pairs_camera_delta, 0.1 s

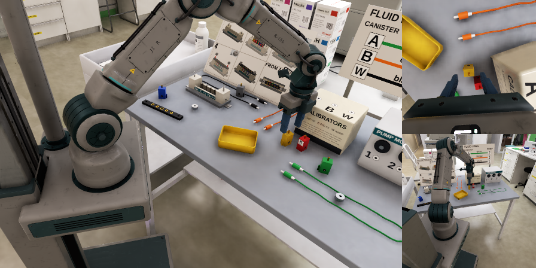R 286 -26 948, -4 78 63, 85 -31 43, 52. Base. Camera 637, 4 -78 -62

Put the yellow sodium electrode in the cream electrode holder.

position x=-1 y=+14 z=+13 rotation rx=-0.5 ry=-0.4 rz=-0.4 | base forward=+0 left=+0 turn_left=+0.0
